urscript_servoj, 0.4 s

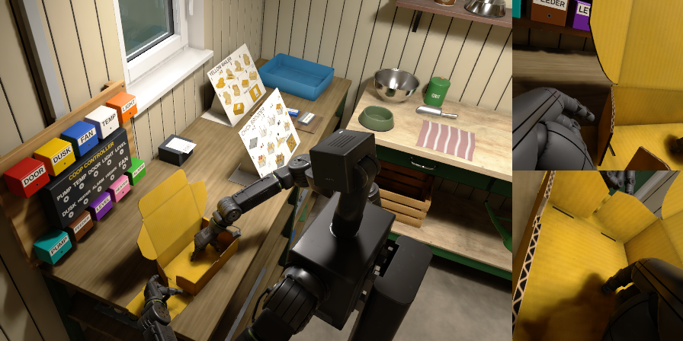R joints 67 32 -97 90 70 -35 0, 507 -25 10, 0 1 -100, 46 89 1, 62, tips 12 -12 103, 12 89 103, 5 37 62, -8 33 56, -18 32 50. L joints 14 50 -34 99 88 -26 23, 505 164 53, 1 -83 -56, -100 -2 0, 61, tips 13 11 103, 13 -89 104, 5 -36 62, -8 -34 55, -18 -33 50. Torso joints 795. Base. Camera -116 712 1210, 39 -66 -64, -83 -55 6
servoj([1.1732, 0.5616, -1.6860, 1.5762, 1.2190, -0.6037, -0.0039]) # right
rq_move(59) # right
set_thumb([0.012, -0.012, 0.103]) # right
set_index([0.012, 0.089, 0.103]) # right
set_middle([0.005, 0.037, 0.062]) # right
set_ring([-0.008, 0.033, 0.056]) # right
set_little([-0.018, 0.032, 0.050]) # right
servoj([0.2408, 0.8670, -0.5988, 1.7247, 1.5348, -0.4539, 0.4084]) # left
rq_move(63) # left
set_thumb([0.013, 0.011, 0.103]) # left
set_index([0.013, -0.089, 0.104]) # left
set_middle([0.005, -0.036, 0.062]) # left
set_ring([-0.008, -0.034, 0.055]) # left
set_little([-0.018, -0.033, 0.050]) # left
set_torso([0.795])
set_base([0.000, 0.000, 0.0000])

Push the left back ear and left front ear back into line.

servoj([1.1617, 0.5554, -1.6917, 1.5573, 1.2246, -0.5939, -0.0177]) # right
rq_move(106) # right
set_thumb([0.014, -0.009, 0.104]) # right
set_index([0.014, 0.083, 0.105]) # right
set_little([-0.018, 0.032, 0.051]) # right
servoj([0.2511, 0.8627, -0.6015, 1.7196, 1.5293, -0.4599, 0.4156]) # left
set_thumb([0.012, 0.010, 0.103]) # left
set_middle([0.005, -0.037, 0.063]) # left
set_ring([-0.008, -0.034, 0.056]) # left
set_torso([0.794])
